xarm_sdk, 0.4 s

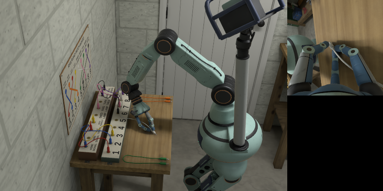R 333 38 19, -49 50 -71, 49 -52 -70, 11, tips 0 -27 150, 6 3 146, -5 3 145. Base. Camera 253 1469 1239, 7 -82 -57, -100 -9 2
arm.set_servo_cartesian([333.2, 37.7, 18.5, -135.4, 0.2, 43.9])
arm.set_gripper_position(65)
arm.move_thumb(0.0, -27.3, 149.8)
arm.move_index(5.9, 3.1, 146.0)
arm.move_middle(-5.5, 3.2, 145.4)
base.move(0.0, 0.0, 0.0)

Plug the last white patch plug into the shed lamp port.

arm.set_servo_cartesian([333.2, 37.7, 23.5, -135.4, 0.3, 43.9])
arm.set_gripper_position(18)
arm.move_thumb(0.0, -15.9, 148.3)
arm.move_index(5.2, 2.9, 145.7)
arm.move_middle(-5.0, 3.0, 145.2)
base.move(0.1, 0.0, 0.0)
